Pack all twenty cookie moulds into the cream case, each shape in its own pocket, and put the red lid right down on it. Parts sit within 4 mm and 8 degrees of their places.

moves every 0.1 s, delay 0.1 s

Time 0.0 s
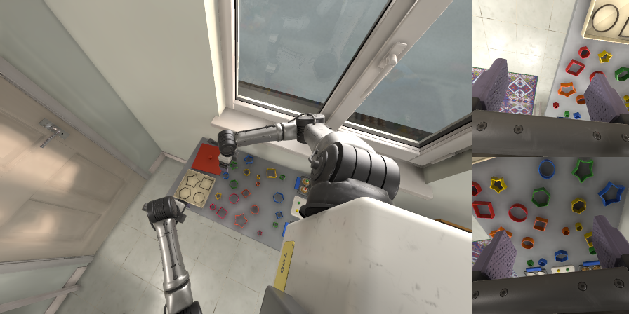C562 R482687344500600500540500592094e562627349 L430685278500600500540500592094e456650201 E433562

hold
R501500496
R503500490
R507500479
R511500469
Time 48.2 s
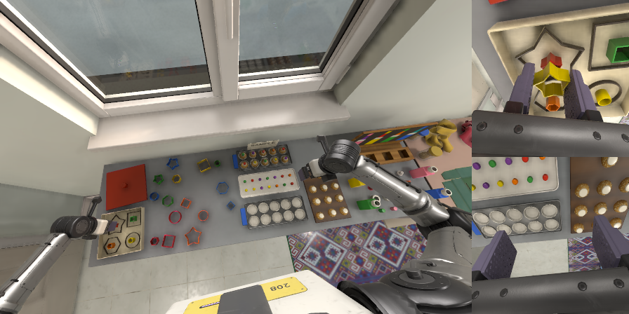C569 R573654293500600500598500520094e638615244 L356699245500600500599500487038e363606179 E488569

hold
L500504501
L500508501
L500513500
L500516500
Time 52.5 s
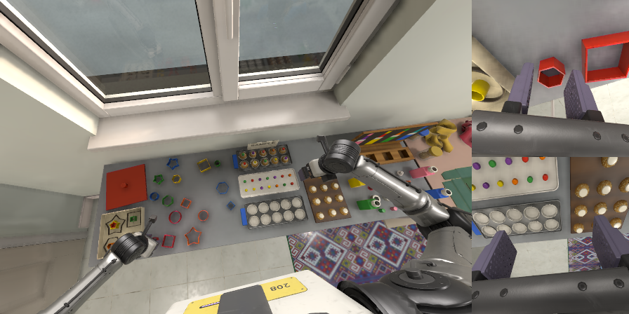C569 R573654293500600500598500520094e638615244 L406705229500600500588500452040e370615169 E488569

L500505500500500500500
hold
hold
L500501500
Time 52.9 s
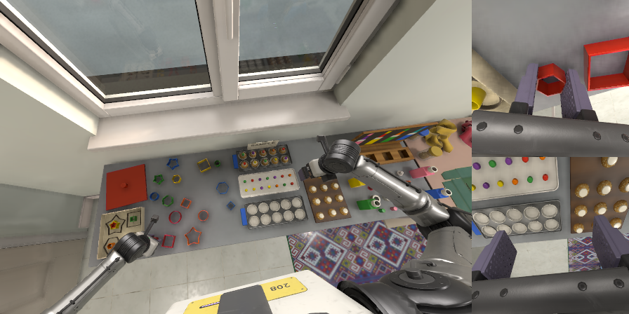C569 R573654293500600500598500520094e638615244 L406707229500600500588500452030e371617170 E488569

L500501500500500500497
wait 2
L500490500
L497479500
L483473499500498500500
L468475497500497500500
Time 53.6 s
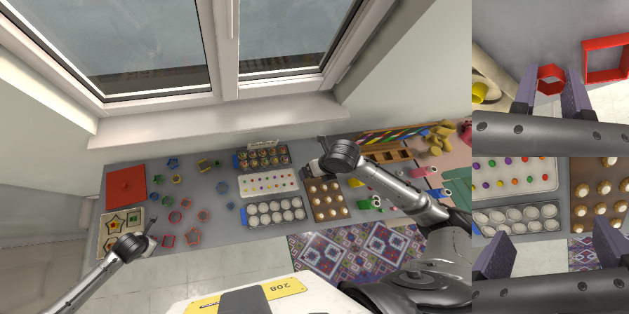C569 R573654293500600500598500520094e638615244 L405703229500600500588500452030e369614170 E488569

L454482495500496500500
L447490495500495500500
L443497495500494500500
L442500495500495500500
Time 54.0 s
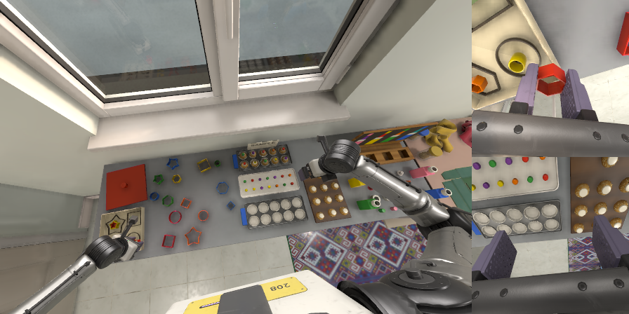C569 R573654293500600500598500520094e638615244 L389696227500600500590500457030e361596172 E488569

L443504494500495500500
L447506495500495500500
L460507496500495500500
L474506498
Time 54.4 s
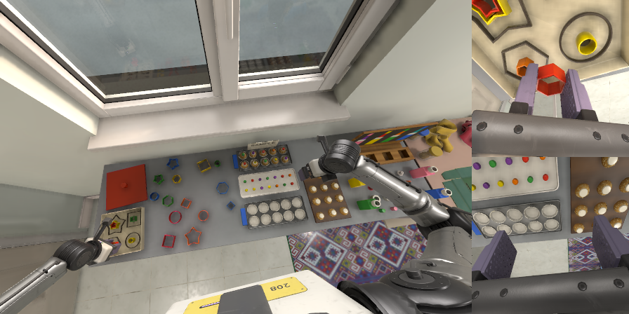C569 R573654293500600500598500520094e638615244 L365697225500600500593500464030e357587175 E488569

L488504499500498500500
L496501499
hold
L500500500
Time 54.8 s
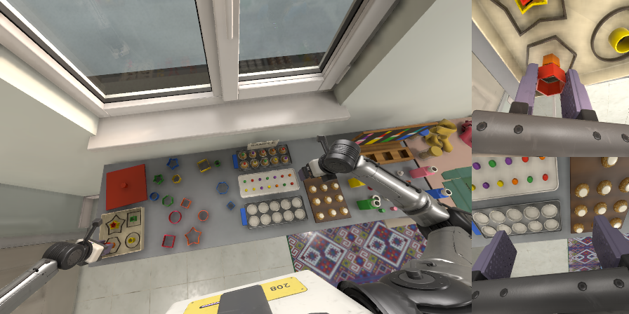C569 R573654293500600500598500520094e638615244 L358699224500600500594500467030e357587175 E488569

L500501500
L500504500
L500508500
L500514500
